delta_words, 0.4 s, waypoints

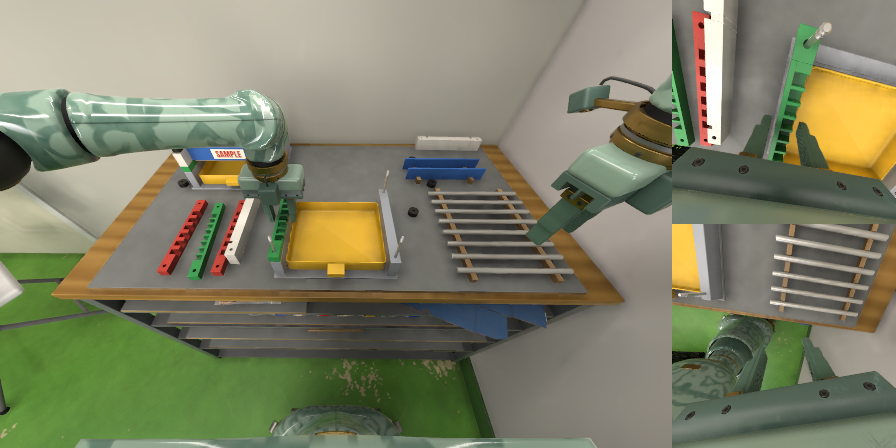R 300 238 192, 0 100 0, 94 0 35, 50. L -118 368 331, 0 100 0, 100 0 -1, 36. Base. Head 0 50. Camera 456, 0 77 64, 100 0 0

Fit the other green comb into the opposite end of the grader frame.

R right 0 L left 2 up 13 away 1 tipaway 0 close 1 B500500500
